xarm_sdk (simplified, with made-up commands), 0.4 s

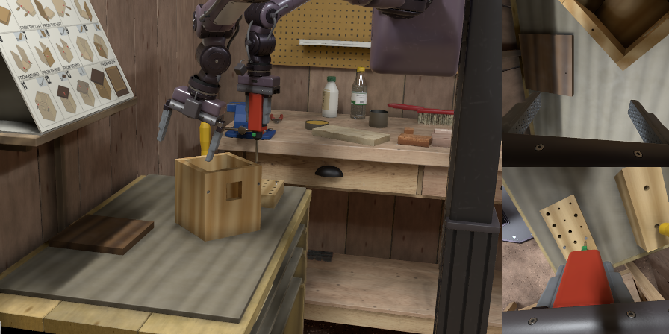R 460 -246 237, 0 0 -100, 96 -29 0, 42. L 520 178 248, 30 0 -95, -95 4 -30, 110. Base. Camera 19 1569 595, 24 -94 -26, -97 -25 2
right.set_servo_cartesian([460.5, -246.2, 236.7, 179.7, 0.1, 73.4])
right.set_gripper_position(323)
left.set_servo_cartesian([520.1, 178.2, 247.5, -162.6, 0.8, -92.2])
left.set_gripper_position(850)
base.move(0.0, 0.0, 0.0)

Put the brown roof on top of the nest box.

right.set_servo_cartesian([460.5, -246.1, 237.7, 179.7, 0.1, 73.4])
right.set_gripper_position(246)
left.set_servo_cartesian([545.0, 197.8, 213.8, -161.9, -6.4, -69.4])
